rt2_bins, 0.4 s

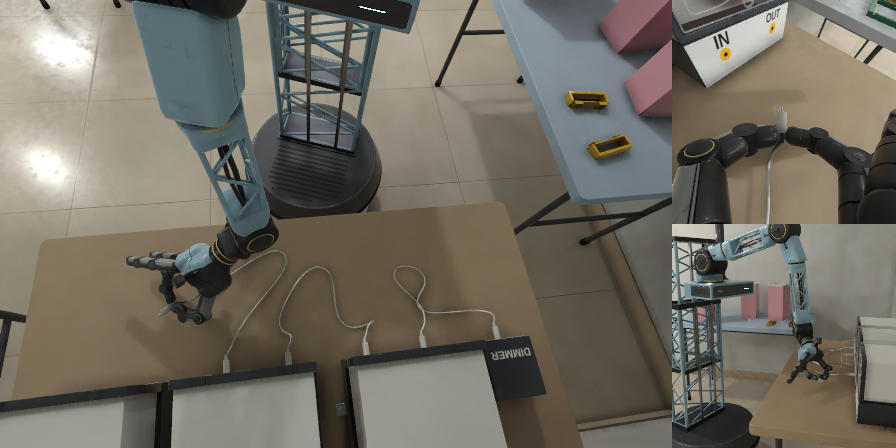R 789 -132 52, 59 -55 -59, -61 -78 13, 5, tips 0 -17 158, 30 122 159, 0 11 160, -30 121 160. Camera 859 191 883, -38 -2 -92, -22 97 7

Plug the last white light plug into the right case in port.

0 150 119 139 123 122 183 255 128 128 128 128 130 126 128 128 128 128 128 128
